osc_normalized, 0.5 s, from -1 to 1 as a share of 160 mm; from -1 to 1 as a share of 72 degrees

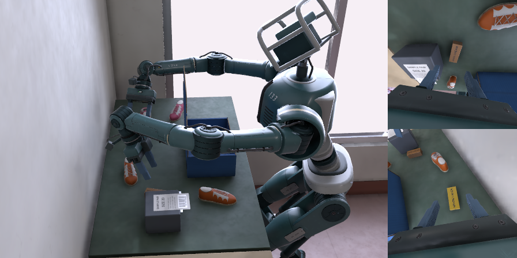R 636 -64 100, 6 67 -74, 100 -8 1, 65. L 514 274 117, -38 4 -92, -10 -99 -1, 60. Base. Camera 210 1481 1073, 11 -83 -54, -99 -13 0

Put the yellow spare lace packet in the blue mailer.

[-0.009, 0.183, -0.393, 0.000, -0.001, -0.007, -0.18, 0.000, 0.000, 0.000, 0.000, 0.000, 0.000, -0.09, 0.000, 0.000, 0.000]
